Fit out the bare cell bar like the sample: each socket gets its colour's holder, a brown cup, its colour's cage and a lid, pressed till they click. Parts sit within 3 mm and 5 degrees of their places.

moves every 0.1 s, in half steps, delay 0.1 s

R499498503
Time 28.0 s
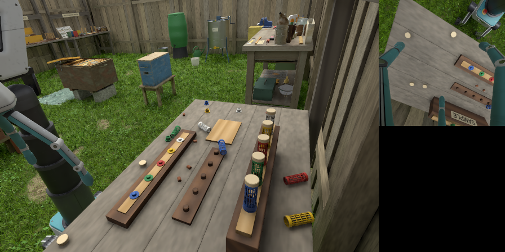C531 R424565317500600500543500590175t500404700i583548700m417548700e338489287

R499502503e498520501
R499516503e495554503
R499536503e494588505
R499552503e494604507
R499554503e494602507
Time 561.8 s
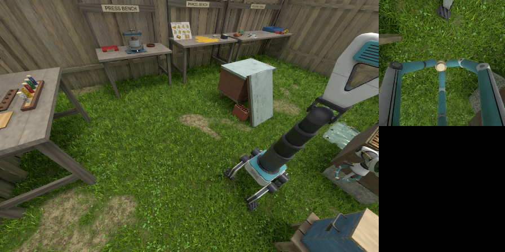C546 R798735346500600500589500546022t500480698i514509698m487508698e724621310

B472547490
B469551490
B466555489
B464558488
B463560487
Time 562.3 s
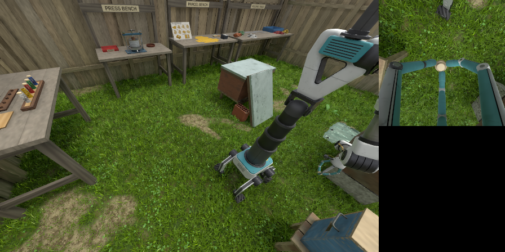C546 R768735358500600500590500543022t500480698i514509698m487508698e693621325

B463561487
B463562487
B463561487
B464559488
B466556489
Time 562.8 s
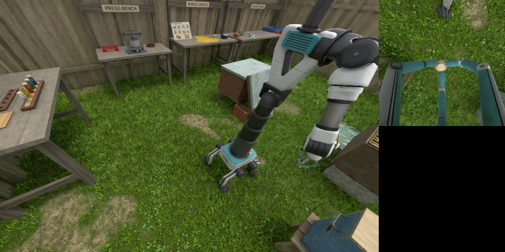C546 R733735373500600499592500538022t500480698i514509698m487508698e657621344

B468553489
B471548490
B474543491
B478537492
B481530494
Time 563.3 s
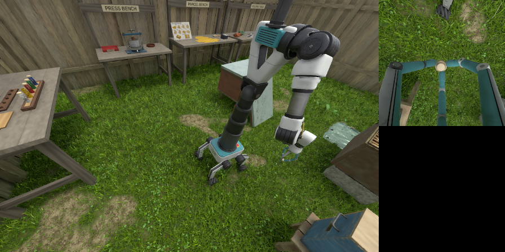C546 R708735386500600499594500535022t500480698i514509698m487508698e631620359

B486523495
B490516497
B495508498
B497502498
B496501493
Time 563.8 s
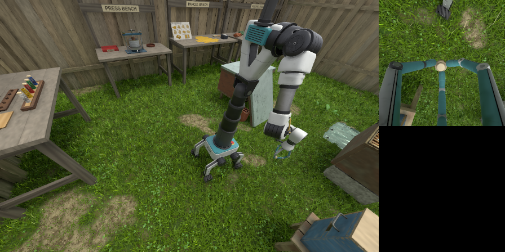C546 R700735390500600499594500534022t500480698i514509698m487508698e623620364

B490503487
B484505480
B478507473
B473509466
Ri491496497 B468511460
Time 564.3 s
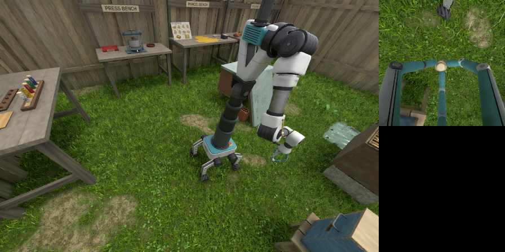C546 R686735381500600500596500526022t500480698i514509698m487508698e606620362

B464512454
B459513448
B455515443
B451517438
B448518433
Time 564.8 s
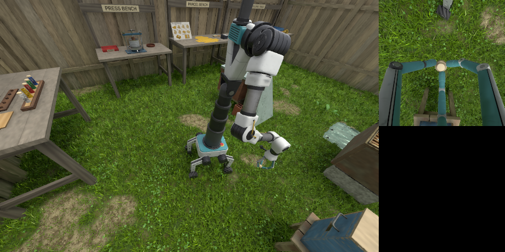C546 R648735365500600500600500507022t500480698i513509698m486508698e566621362

B444519429
Rt500506498i492494497 B441521425
B439522422
B437523419
B435524417
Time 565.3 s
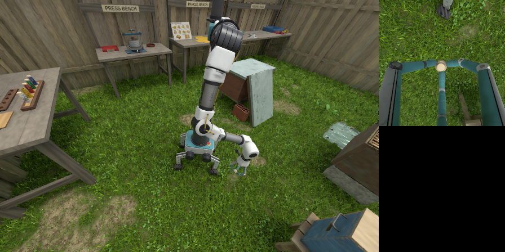C546 R590735356500600500598500479022t500480698i514509698m487508698e510621376

B434525415
B433525414
B433525413
B432525413
B433525413
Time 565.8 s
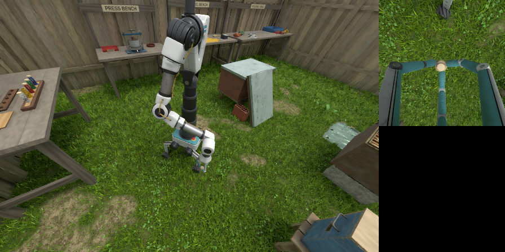C546 R524735366500600500586500449022t500480698i514509698m487508698e455621409

B433525414
B435524415
B436523418
B438523421
B440522424
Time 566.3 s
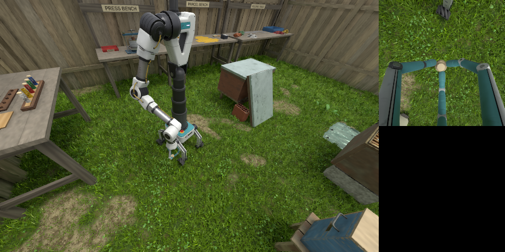C546 R466735395500600500567500426022t500480698i514509698m487508698e413621457

B443520427
B447519431
B450518435
B454516440
B457514446
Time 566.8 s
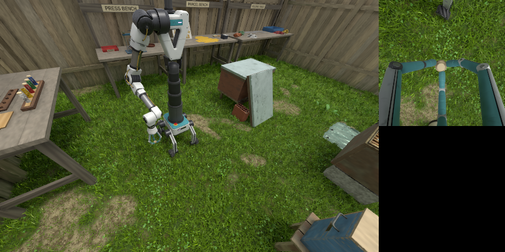C546 R427735430500600500546500411022t500480698i514509698m487508698e392620503

B462513451
B466511457
B471509463
B476507470
B482506477
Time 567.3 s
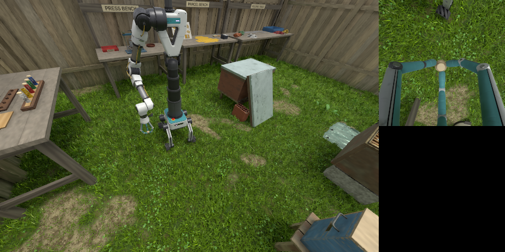C546 R409735456500600500532500405022t500480698i514509698m487508698e384620533

B487504483
B492502490
B497500495
B499497495
B499491488
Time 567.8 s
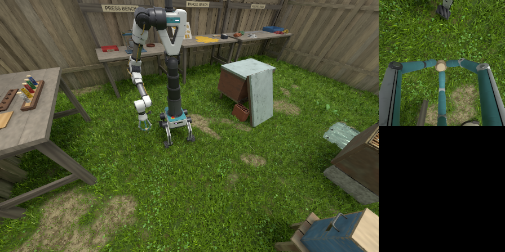C546 R404735462500600500529500404022t500480698i514509698m487508698e383620541

B497484479
B495477470
B494472462
B492467454
B491462447
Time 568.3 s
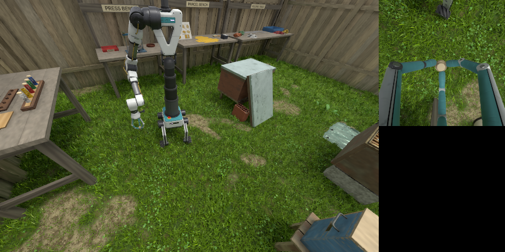C546 R380735469499600500517500401022t500480698i514509698m487508698e369620550

B489457441
B488454435
B486450430
B486447425
B485444421
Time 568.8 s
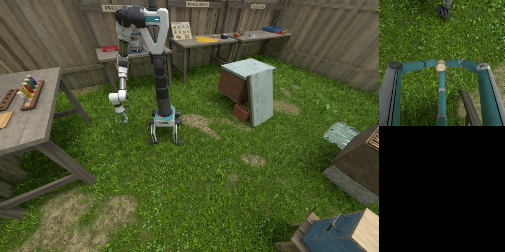C546 R335735493500600500493500400022t500480698i514509698m487508698e343620574

Rt500505499i492494497m509496497 B484442419
B483440417
B483440415
B483439415
B483440416
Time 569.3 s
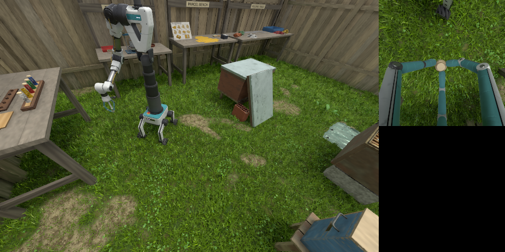C546 R288735538500600500463500407022t500479698i514508698m487508698e321620612

B484441417
B484443419
B485445422
B486447426
B487450431
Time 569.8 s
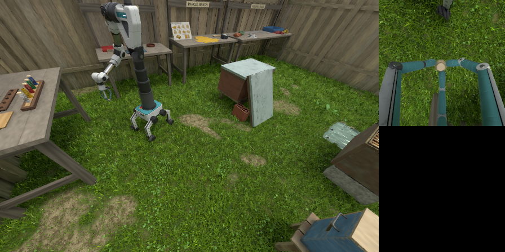C546 R258735591500600500437500422022t500479698i514508698m487508698e311620653

B488454436
B489459442
B491464449
B493469457
B494474464
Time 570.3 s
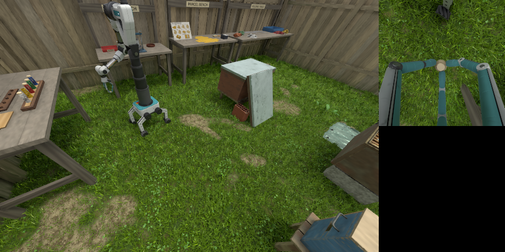C546 R247735633500600500423500436022t500479698i514508698m487508698e312621683

Rm508495497 B495480472
B497486480
B499492488
hold
hold
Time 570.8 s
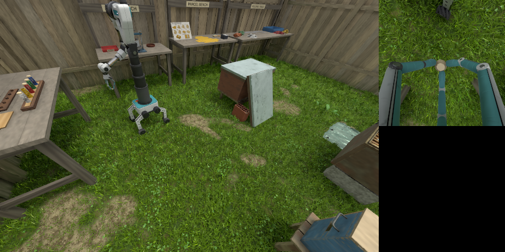C546 R246735646500600500419500442022t500479698i514508698m487508698e314621692

hold
hold
hold
hold
hold
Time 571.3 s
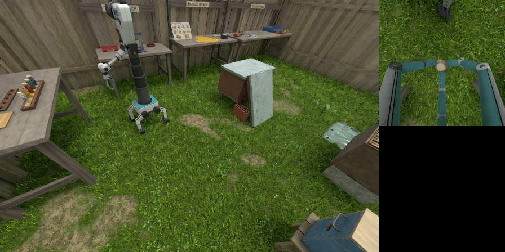C546 R246735646500600500419500442022t500479698i514508698m487508698e313621692

hold
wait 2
R499496495
R493490484500498500500
R483482469500494500500
R472474453500490500500e463500483
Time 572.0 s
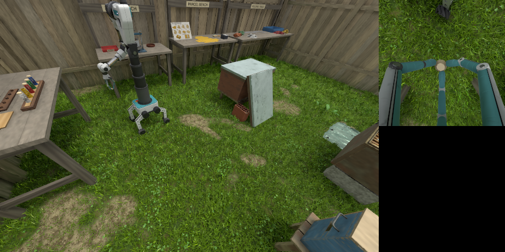C546 R245734644500600500419500441022t500479698i514508698m487508698e312621691

R462464438500486500500e450500478
R452454423500484500500e437498472
R447442409500480500500e428496465
R442430398500478500500e418492459
R439420387500474500500e409488453
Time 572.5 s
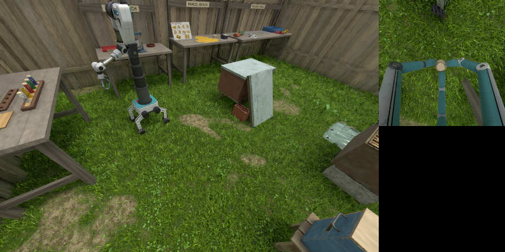C546 R236725630500600500427500432022t500479698i514508698m487508698e301621685

R437408379500470500500e400482448
R435396374500466500500e394476444
R439384371500462500500e388466441
R443374372498460499500e387456440
R447364374498456499500e384446441
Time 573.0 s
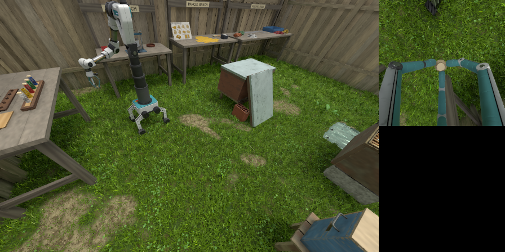C546 R223706605500600500444500417022t500479698i514508698m487508698e281616674

R454354378498452499500e383436443
R461346384500448500500e384426445
R470340397500446500500e386416454
R478334411500444500500e390406463
R486332429500442500500e394396475
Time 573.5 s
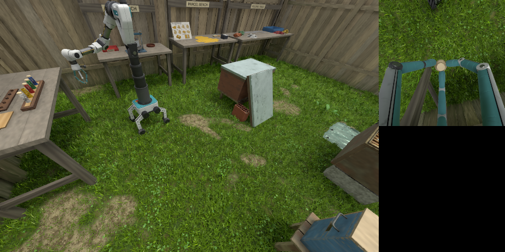C546 R215677583499600500475500403022t500479698i514508698m487508698e259602664

R495332449500440500500i491496497m507495497e399386490
R504334470498438499500e407378508
R510342494501440498500e418374526
R515352518501444498500e429372542
R520368537501448498500e442374554
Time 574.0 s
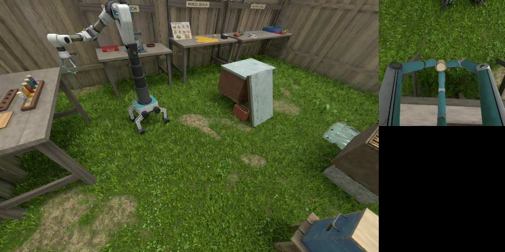C546 R215646577499600500515500401022t500479698i513509698m486507698e241579666

R521382552501454498500e456380567
R522398562499460497500i492494498m508496498e469386572
R523414564499466497500e482402573
R522428562499472497500e492414569
R522440557501478498500e498430559
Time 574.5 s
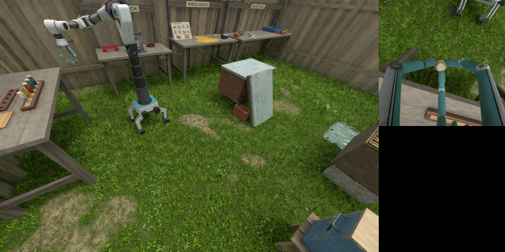C546 R218627588499600499541500409022t500479698i513508698m486508698e235558679

R520452549501484498500e501438554
R516464540501488498500e503454541
R512474530501490498500e504466533
R508482518
hold
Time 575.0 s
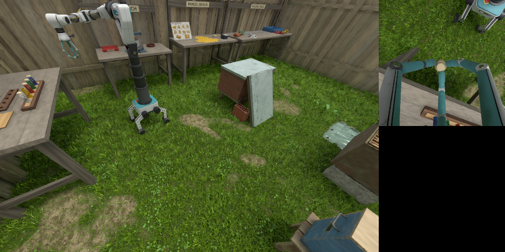C546 R221620596500600500549500413022t500479698i514508698m486508698e235549687

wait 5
R504498500
hold
hold
hold
hold
B503499500
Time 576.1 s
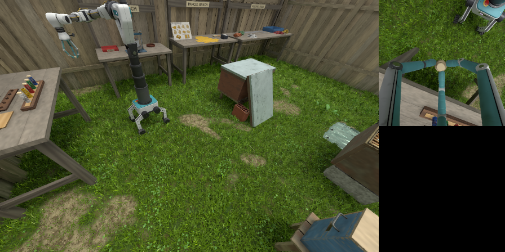C546 R221620597501600500549500413022t500479698i514508698m486508698e235549687

Ri492494496m508497497 B511497500
B521495501
R499500497 B531493501
B539490502
B548488502
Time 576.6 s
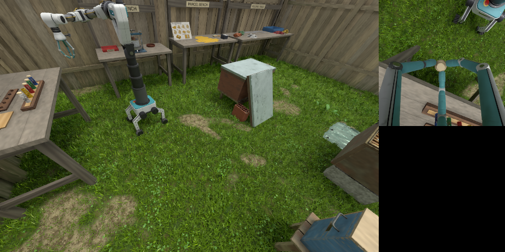C546 R210619591500600500549500413022t500479698i514508698m487508698e223549682

B555487502
R500498500 B560486502
B564485503
B567484503
B569483503
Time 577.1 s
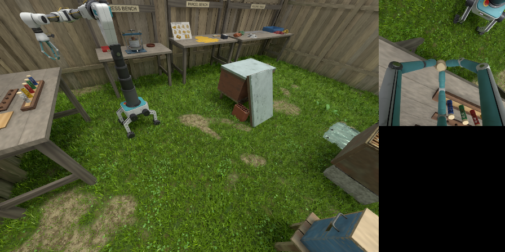C546 R180619576501600500550500413022t500479698i514508698m487508698e193549667

B568483503
B567484503
B563485502
B558486502
B552488502
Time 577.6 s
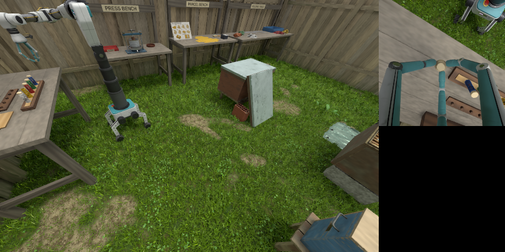C546 R148620560501600500551500414022t500479698i514508698m487508698e160549651

Rm507495498 B545489502
B536491502
B527493502
B518496501
hold
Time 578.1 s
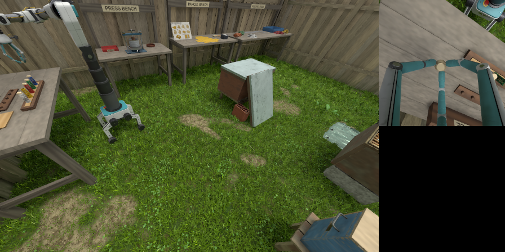C546 R131620552501600500551500414022t500479698i514508698m486507698e143549642

hold
hold
hold
hold
hold
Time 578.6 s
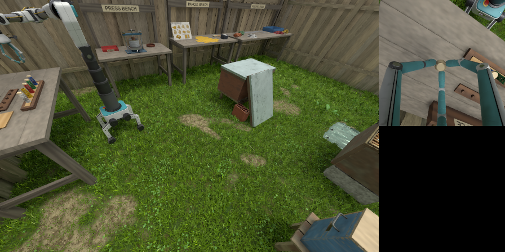C546 R131619551501600500551500414022t500479698i514508698m486507698e143549642

hold
hold
hold
R499504495500490500500
R492512490500476500500
R482524480500454500500
